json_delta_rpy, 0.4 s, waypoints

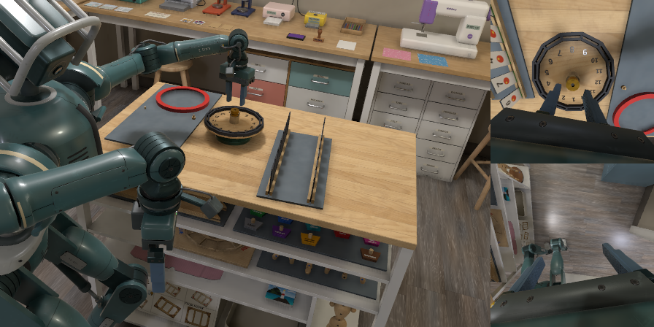R 343 -337 254, 0 0 -100, 0 -100 0, 110. L 490 525 145, 2 0 -100, -86 52 -2, 42. Base. Camera 424 -905 835, 7 83 -55, 100 -3 7

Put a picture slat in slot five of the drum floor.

{"right": {"position": {"x": -0.1, "y": -0.1, "z": -0.4}}, "left": {"position": {"x": -1.0, "y": 0.2, "z": 14.0}, "rotation": {"roll": -0.2, "pitch": 0.3, "yaw": 0.3}}, "base": {"forward": 0.2, "left": -0.3, "turn_left": 0.0}}
